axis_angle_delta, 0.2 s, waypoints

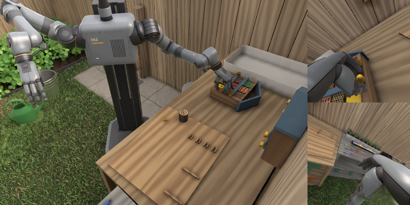R 451 -260 353, 0 1 -100, 94 34 1, 96, tips 17 -13 122, 29 106 123, 6 107 125, -18 107 121. L 211 626 98, 1 -1 -100, -51 -86 0, 33, tips 17 -22 124, 26 -71 125, 6 -72 125, -13 -40 67. Base. Camera 1196 233 946, -73 -1 -68, 3 100 -5

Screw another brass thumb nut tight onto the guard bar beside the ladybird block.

right position: 0.0 0.0 0.0; thumb: 0.0 0.0 0.0
left position: -0.1 0.0 0.0; gripper: 3.3; thumb: 0.0 0.0 0.0; index: 0.0 0.0 0.0; middle: 0.0 0.0 0.0; ring: 0.0 0.0 0.0
base: 0.0 0.0 0.0
